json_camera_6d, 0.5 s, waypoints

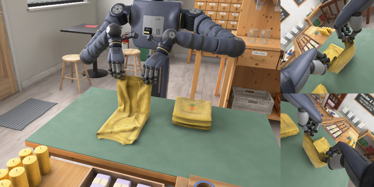R -90 -84 1105, 5 91 42, 11 41 -91, 0, tips 16 47 121, 20 59 126, 4 55 124, -13 51 122, -28 53 109. L 36 -60 1067, -11 88 46, 64 -29 71, 0, tips 14 -51 120, 24 -57 126, 3 -57 126, -13 -49 122, -28 -51 110. Base. Camera 583, 3 -90 -43
{"right": {"position": [-0.090, -0.084, 1.105], "rotation": [0.992, -0.096, 0.080, 0.113, 0.408, -0.906], "gripper": 0.000, "thumb": [0.016, 0.047, 0.121], "index": [0.020, 0.059, 0.126], "middle": [0.004, 0.055, 0.124], "ring": [-0.013, 0.051, 0.122], "little": [-0.028, 0.053, 0.109]}, "left": {"position": [0.036, -0.060, 1.067], "rotation": [-0.758, -0.375, 0.533, 0.642, -0.286, 0.712], "gripper": 0.000, "thumb": [0.014, -0.051, 0.120], "index": [0.024, -0.057, 0.126], "middle": [0.003, -0.057, 0.126], "ring": [-0.013, -0.049, 0.122], "little": [-0.028, -0.051, 0.110]}, "base": [0.000, 0.000, 0.000]}

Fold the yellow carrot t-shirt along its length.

{"right": {"position": [-0.100, -0.086, 1.060], "rotation": [0.992, -0.095, 0.079, 0.113, 0.427, -0.897], "gripper": 0.000, "thumb": [0.019, 0.070, 0.108], "index": [0.020, 0.038, 0.117], "middle": [0.004, 0.047, 0.120], "ring": [-0.013, 0.052, 0.122], "little": [-0.027, 0.053, 0.109]}, "left": {"position": [0.026, -0.061, 1.026], "rotation": [-0.760, -0.373, 0.532, 0.643, -0.306, 0.703], "gripper": 0.000, "thumb": [0.019, -0.073, 0.107], "index": [0.020, -0.035, 0.117], "middle": [0.005, -0.045, 0.120], "ring": [-0.013, -0.050, 0.122], "little": [-0.028, -0.051, 0.110]}, "base": [0.000, 0.000, 0.000]}
